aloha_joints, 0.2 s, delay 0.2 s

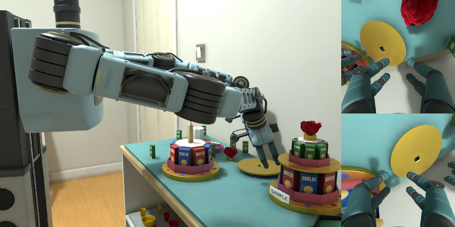R joints 74 5 -86 58 59 -60 -13, 637 36 84, 43 19 -88, 24 92 31, 35, tips 19 -26 131, 19 26 131, -19 26 132, -19 -25 131. L joints 88 25 -111 45 -55 55 80, 669 183 95, 22 -38 -90, 34 89 -29, 35, tips 19 26 131, 19 -25 131, -19 -26 131, -19 26 131. Torso joints 666. Base. Camera 195 -814 398, 14 97 -18, 99 -15 -2
[1.534, 0.443, -1.934, 0.783, -0.952, 0.963, 1.401, 0.31, 0.019, 0.026, 0.131, 0.019, -0.025, 0.131, -0.019, -0.026, 0.131, -0.019, 0.026, 0.131, 1.294, 0.084, -1.504, 1.007, 1.037, -1.040, -0.232, 0.31, 0.019, -0.026, 0.131, 0.019, 0.026, 0.131, -0.019, 0.026, 0.132, -0.019, -0.025, 0.131, 0.666, 0.000, 0.000, 0.000]

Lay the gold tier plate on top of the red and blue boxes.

[1.492, 0.434, -1.935, 0.774, -0.952, 0.859, 1.489, 0.31, 0.019, 0.025, 0.131, 0.019, -0.025, 0.131, -0.019, -0.025, 0.131, -0.019, 0.025, 0.131, 1.283, 0.073, -1.510, 0.987, 1.017, -1.018, -0.217, 0.31, 0.019, -0.025, 0.131, 0.019, 0.025, 0.131, -0.019, 0.025, 0.131, -0.019, -0.025, 0.132, 0.666, 0.000, 0.000, 0.000]
